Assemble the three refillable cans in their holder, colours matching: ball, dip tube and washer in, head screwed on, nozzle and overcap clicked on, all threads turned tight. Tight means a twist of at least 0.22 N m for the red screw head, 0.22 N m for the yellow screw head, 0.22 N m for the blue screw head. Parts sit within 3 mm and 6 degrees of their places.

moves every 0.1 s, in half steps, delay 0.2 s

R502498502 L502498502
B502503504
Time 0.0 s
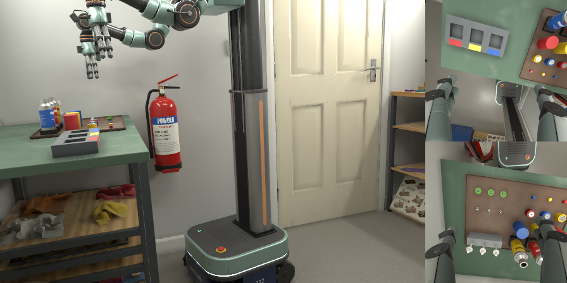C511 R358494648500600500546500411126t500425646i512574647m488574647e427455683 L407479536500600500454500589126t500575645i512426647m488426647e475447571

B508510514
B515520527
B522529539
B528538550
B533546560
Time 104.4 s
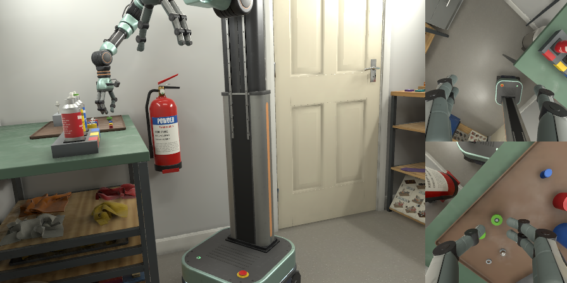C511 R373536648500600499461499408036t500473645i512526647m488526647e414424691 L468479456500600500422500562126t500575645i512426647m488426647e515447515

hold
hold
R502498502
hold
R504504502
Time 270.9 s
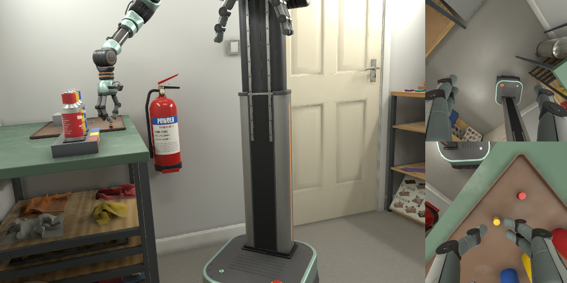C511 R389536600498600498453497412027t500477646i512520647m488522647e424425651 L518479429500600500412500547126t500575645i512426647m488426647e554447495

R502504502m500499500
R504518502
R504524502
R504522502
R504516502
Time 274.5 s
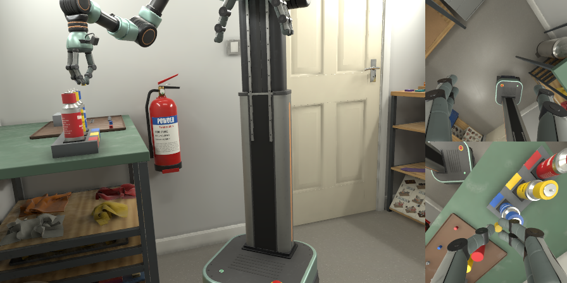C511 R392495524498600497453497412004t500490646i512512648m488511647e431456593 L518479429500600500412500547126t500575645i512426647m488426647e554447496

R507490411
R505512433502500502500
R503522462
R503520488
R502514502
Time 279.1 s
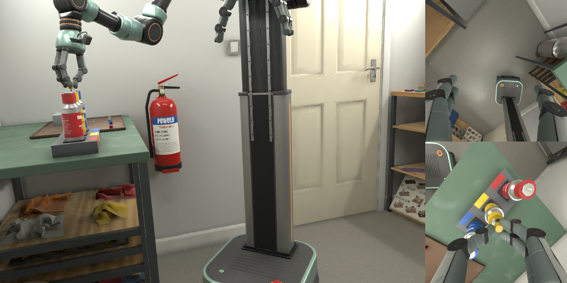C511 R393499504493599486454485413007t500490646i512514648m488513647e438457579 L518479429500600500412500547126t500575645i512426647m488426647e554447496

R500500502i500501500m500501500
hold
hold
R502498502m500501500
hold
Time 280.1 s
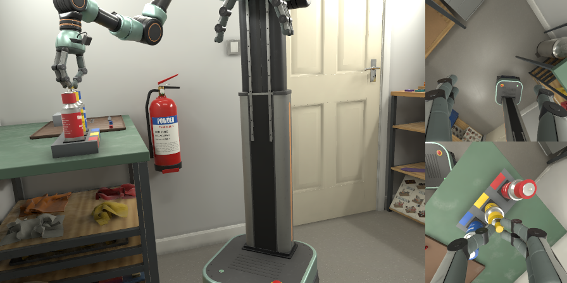C511 R393500504493599486454485413008t500490646i512515648m488514647e438457579 L518479429500600500412500547126t500575645i512426647m488426647e554447496

hold
hold
R502498500
hold
hold
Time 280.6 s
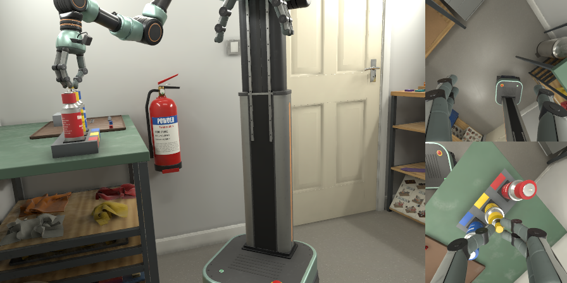C511 R393500504493599486454485413008t500490646i512515648m488515647e438457579 L518479429500600500412500547126t500575645i512426647m488426647e554447496

hold
hold
Rt500499500i500501500m500501500
hold
hold
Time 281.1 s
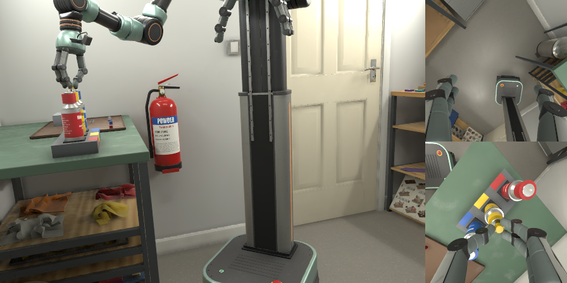C511 R393500504493599486454485413009t500490646i512515648m488515647e438457578 L518479429500600500412500547126t500575645i512426647m488426647e554447496

Ri500501500m500501500
Rt500499500
Ri500501500m500501500
hold
Rt500499500i500501500m500501500
hold
Ri500501500m500501500
Rt500499500
Ri500501500m500501500
Rt500495499i500499498m500499499
Rt500487499i500507498m500507499
Rt500479499i500516499m500516500
Rt500477500i500522500m500522500
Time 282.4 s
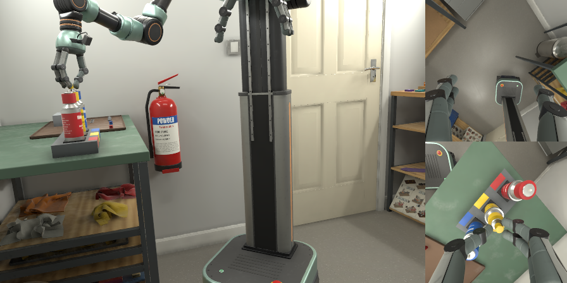C511 R393500504493599486454485413019t500482646i512518647m488518646e438457578 L518479429500600500412500547126t500575645i512426647m488426647e554447496

hold
Rt500491500
Rm500504500
hold
R502500502502500500500
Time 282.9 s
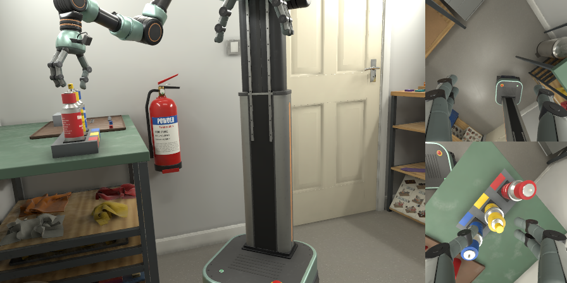C511 R393500504493599486454485413063t500459646i512539647m488540646e438457578 L518479429500600500412500547126t500575645i512426647m488426647e554447496

R502510498508500497500
R500524496514500495500
R498534494517500493500
R498544494517500491500
R500560496
R502572500502500500500
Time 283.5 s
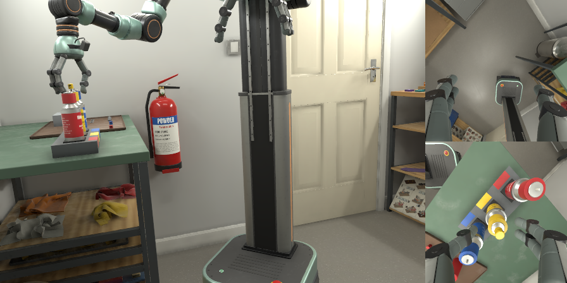C511 R392508503500600499453499412064t500459646i512540647m488540646e438453569 L518480429500600500412500547126t500575645i512426647m488426647e554447496

R502568504
R502550504
R502536502
R502528502
R502530504
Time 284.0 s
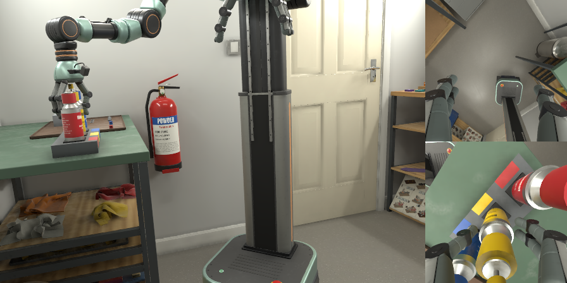C511 R392523503500600500453500412064t500459646i512540647m488540646e439452566 L518479429500600500412500547126t500575645i512426647m488426647e554447496

R504536506
R505536508
R502526506
R502506506
R504478506
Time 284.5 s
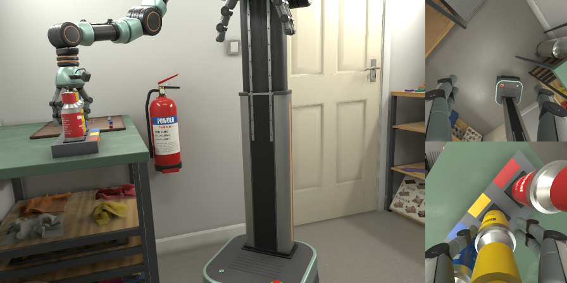C511 R392525502499600498453497412064t500459646i512540647m488540646e439451565 L519479430500600500412500547126t500575645i512426647m488426647e554447495

R502438504
R500404504
R504392506
R507402507
R502426504
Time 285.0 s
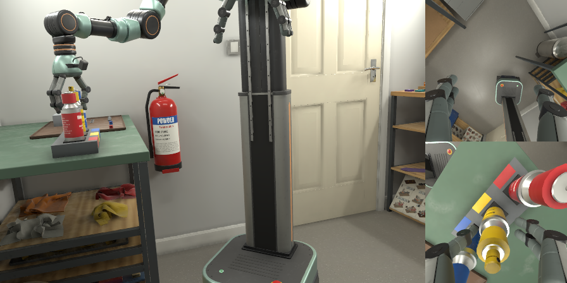C511 R392508502499600499453499412064t500459646i512540647m488540646e438453569 L518479429500600500412500547126t500575645i512426647m488426647e554447496

R500450500
R500476500
R500492500
hold
hold
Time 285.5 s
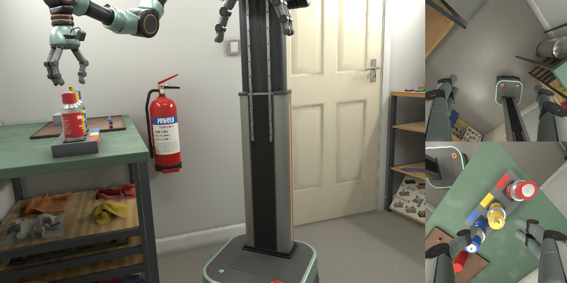C511 R392497503500600500453500412064t500459646i512540647m488540646e437451568 L518480429500600500412500547126t500575645i512426647m488426647e554447496

hold
hold
R492494525500504500500t500508500i500492500m500492500
R480492552498508500500t500512500i500488500m500488500
R473492583498508500500t500512500i500488500m500488500
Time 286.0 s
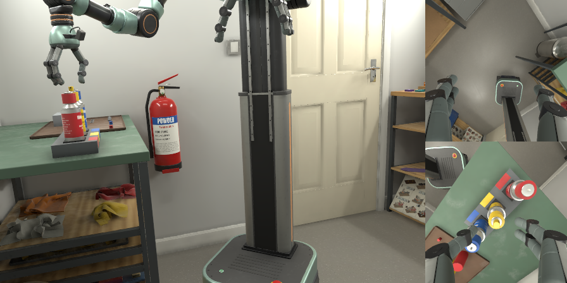C511 R392497503500600500453500412063t500459646i512540647m488540646e436452570 L518479429500600500412500547126t500575645i512426647m488426647e554447496

R472496603498508500500t500512500i500488500m500488500
R475500612498506500500t500512500i500488500m500488500
R479506612498504500500t500503500i500498500m500498500
R485516610500502500500t500503499i500498499m500498499
R489524607t500501500i500499500m500499500
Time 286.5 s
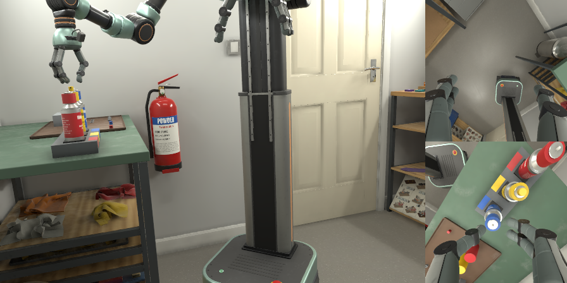C511 R385497530499600498447498415027t500478646i512522647m488522647e426453599 L518479430500600500412500547126t500575645i512426647m488426647e554447496

R494530603504500498500t500504500i500497500m500497500
R496536603504498498500t500503500
R498540602504496498500i500497500m500497500
R500542602504496498500t500502500i500498500m500499500
R500542600m500499500
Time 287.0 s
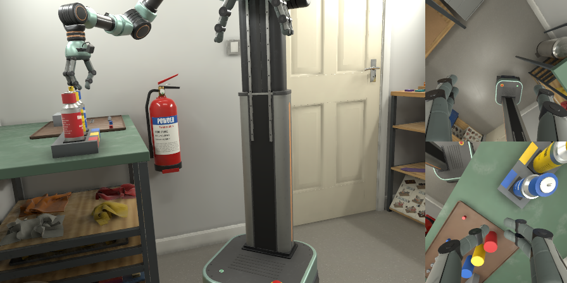C511 R383505556500600500447500415023t500480645i512520646m488520646e420439629 L518479429500600500412500547126t500575645i512426647m488426647e554447496

R500542602504498498500m500499500
R503542604506496498500t500499500i500499500
R502542602504496498500m500499500
R503542604504496498500
R502538602
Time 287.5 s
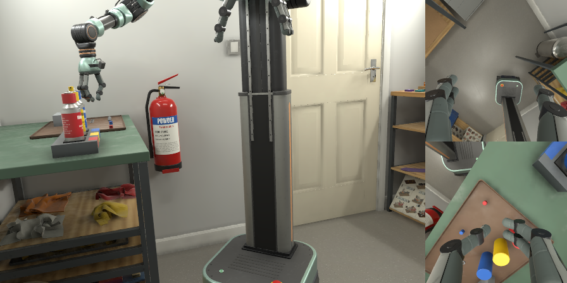C511 R383519587503600504450505413020t500481645i512518646m488519646e415419644 L518479429500600500412500547126t500575645i512426647m488426647e554447495

R507538604502498500500
R506538602500498502500
R509540584493498507500
R509538561485498509500
R507532536489498507500
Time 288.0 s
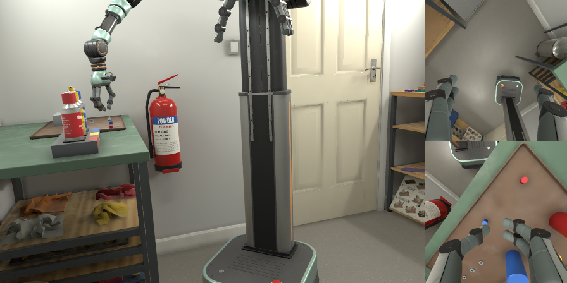C511 R384530612501600503452503412020t500481645i512518646m488518646e413408648 L518479429500600500412500547126t500575645i512426647m488426647e554447495

R505524512496500504500
R504516500
hold
hold
hold
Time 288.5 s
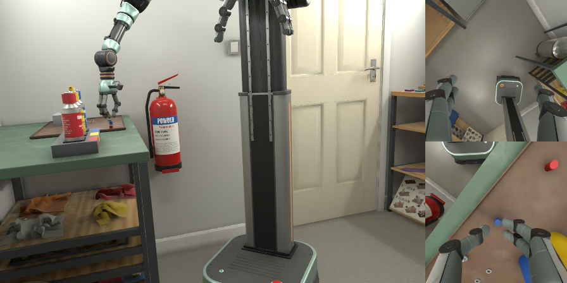C511 R384537617497600498452497412020t500481645i512518646m488518646e419414652 L518479430500600500412500547126t500575645i512426647m488426647e554447495

hold
hold
R504510502
R504522502
R504522500
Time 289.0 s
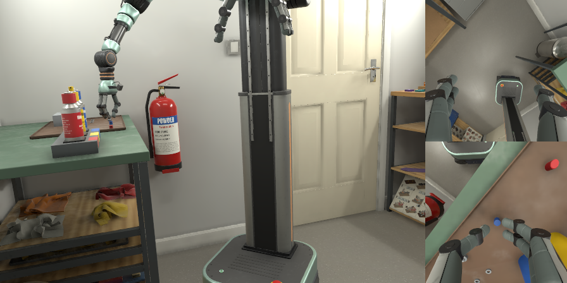C511 R384538617498600498452497412020t500481645i512518646m488518646e421416653 L518479429500600500412500547126t500575645i512426647m488426647e554447495

R504518500
R504510500500500500500
hold
R502498502
hold
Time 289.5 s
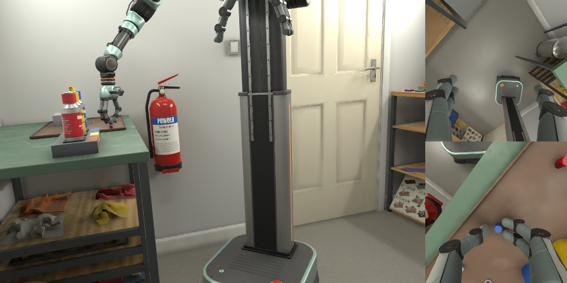C511 R385542617498600498453497412020t500481645i512518646m488518646e425423653 L518479429500600500412500547126t500575645i512426647m488426647e554447495

Rt500504500i500496500m500496500
Rt500505500
Rt500505500i500495500m500496500
Rt500505500i500495500m500495500
Rt500505500i500495500
Rt500505500i500495500m500495500
Rt500503500i500495500m500495500
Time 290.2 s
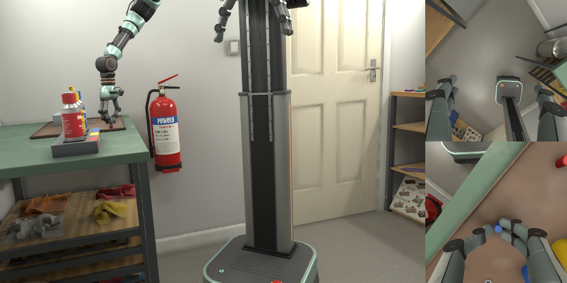C511 R385542617498600498453497412008t500487645i512512647m488513646e425423653 L518479429500600500412500547126t500575645i512426647m488426647e554447495

Ri500499500m500499500
R502494502t500503499i500499499m500499499
R502478502
R502460496i500498499
R502446474504498498500
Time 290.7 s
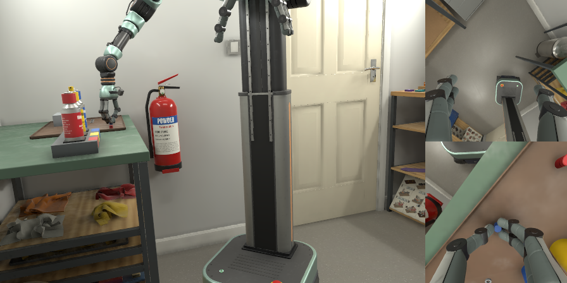C511 R385541617498600498452497412005t500489646i512511647m488511647e423421653 L518479429500600500412500547126t500575645i512426647m488426647e554447495

R500438448509498493500
R500442426507498493500
R503448411504498498500
R504450407
R504452407
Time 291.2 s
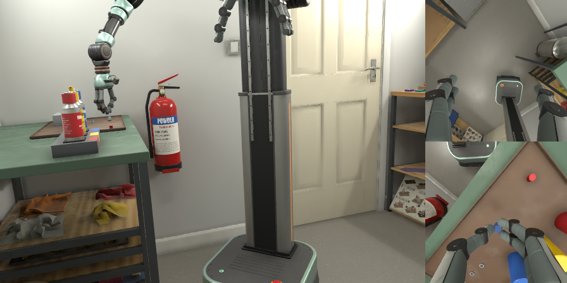C511 R384528604501600503454503411005t500489646i512511647m488512647e413409646 L517480429500600500412500547126t500575645i512426647m488426647e554447495

R507454409498498500500
R506452407496498500500
R504452407
R506454407496502500500
R508454407
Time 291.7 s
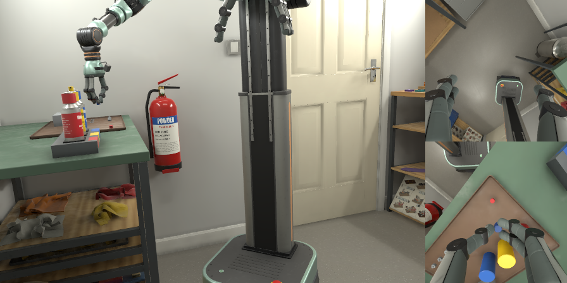C511 R385515579501600502455502411005t500489646i512511647m488512647e416424641 L518479430500600500412500547126t500575645i512426647m488426647e554447496

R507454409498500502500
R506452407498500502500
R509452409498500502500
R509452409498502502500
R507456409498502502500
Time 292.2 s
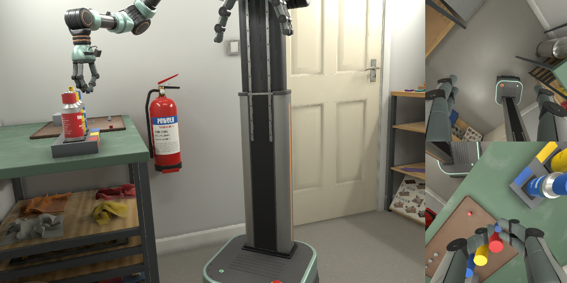C511 R385503553500600500454500411005t500489646i512511647m488512647e421444622 L518479429500600500412500547126t500575645i512426647m488426647e554447496

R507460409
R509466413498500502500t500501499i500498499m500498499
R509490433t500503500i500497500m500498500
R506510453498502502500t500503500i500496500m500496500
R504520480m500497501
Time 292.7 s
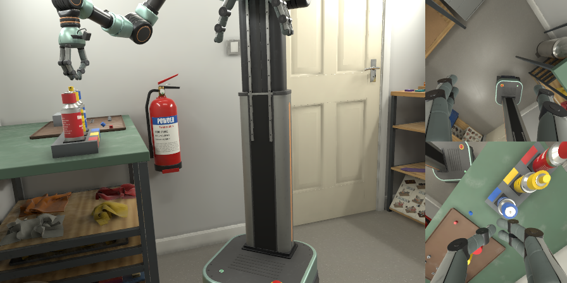C511 R386493529499600498453498412000t500492645i512508646m488510646e427453595 L518480429500600500412500547126t500575645i512426647m488426647e554447496

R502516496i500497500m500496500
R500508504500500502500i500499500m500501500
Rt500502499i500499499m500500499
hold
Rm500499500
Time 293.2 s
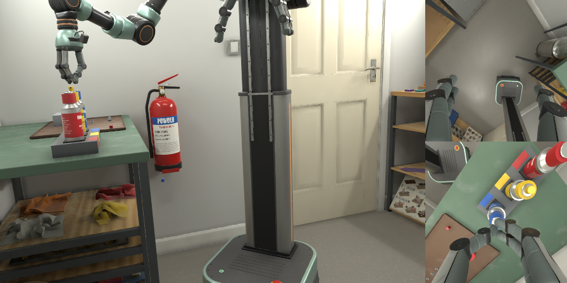C511 R387497524498600498453497412000t500494645i512505646m488507646e429454592 L518479430500600500412500547126t500575645i512426647m488426647e554447496

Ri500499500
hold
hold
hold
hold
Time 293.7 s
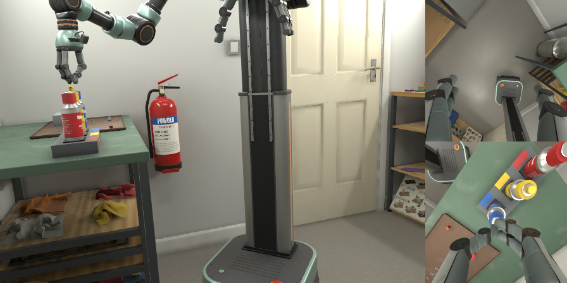C511 R387497524498600498453497412000t500495645i512505646m488506646e430454592 L518479429500600500412500547126t500575645i512426647m488426647e554447496

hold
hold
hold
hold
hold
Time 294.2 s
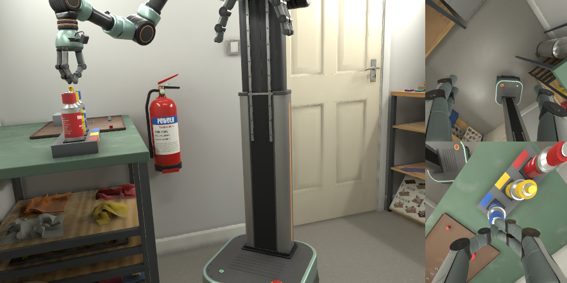C511 R387497524498600498453497412000t500495645i512505646m488506646e429454592 L518479429500600500412500547126t500575645i512426647m488426647e554447496

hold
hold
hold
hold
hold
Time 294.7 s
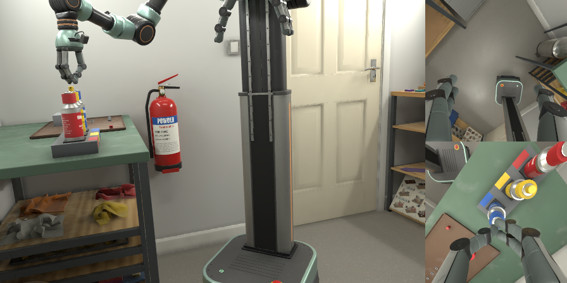C511 R386497524498600498453497412000t500495645i512505646m488506646e429454592 L518479429500600500412500547126t500575645i512426647m488426647e554447496

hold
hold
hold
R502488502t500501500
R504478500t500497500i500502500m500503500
